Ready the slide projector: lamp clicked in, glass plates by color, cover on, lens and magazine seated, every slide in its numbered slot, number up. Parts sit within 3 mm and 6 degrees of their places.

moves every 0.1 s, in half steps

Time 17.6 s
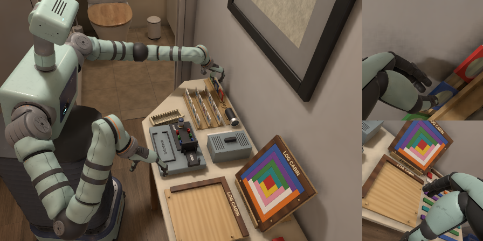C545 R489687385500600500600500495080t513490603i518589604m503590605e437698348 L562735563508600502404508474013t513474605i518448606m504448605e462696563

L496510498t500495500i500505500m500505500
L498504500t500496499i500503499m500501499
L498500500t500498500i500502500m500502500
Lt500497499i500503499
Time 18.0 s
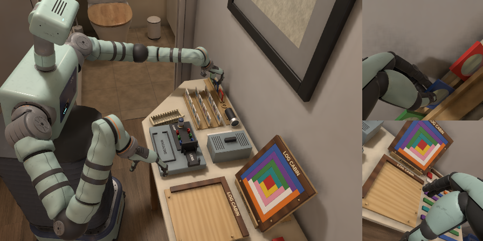C545 R489687385500600500600500495080t513490603i518589604m503590605e437698348 L562737563508600502404508474005t513470604i518452605m504452605e462697563

Lt500494498i499505498m500503499
L496480500t501490496i499508497m500504498
L496450500500504502500
L495424490500512502500t501491497
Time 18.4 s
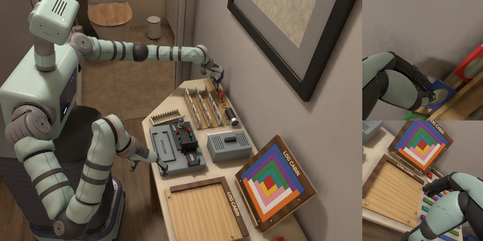C545 R489687385500600500600500495080t513490603i518589604m503590605e437698348 L562735563508600502404508475002t513468604i517454605m504453605e462695564

L488412471498524502500
L482424461498530502500
L479452455498534502500i500506498m500502499
L477476447498534502500
